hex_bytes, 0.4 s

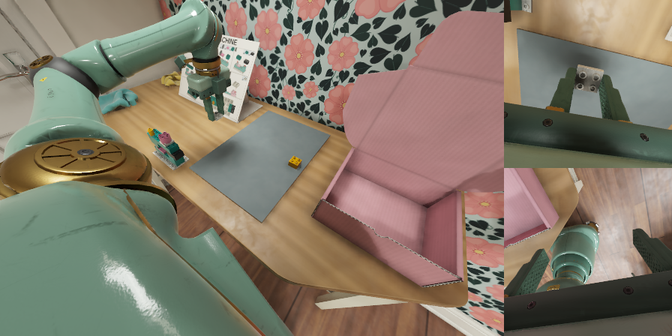R 412 195 -19, 0 100 0, 66 0 -75, 110. L -112 282 472, 0 100 1, 62 -1 79, 31. Base. Head 49 49. Camera 424, 0 75 66, 100 0 0

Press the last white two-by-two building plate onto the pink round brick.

800800800800800800000A263DC771800800800D0A800800800800800
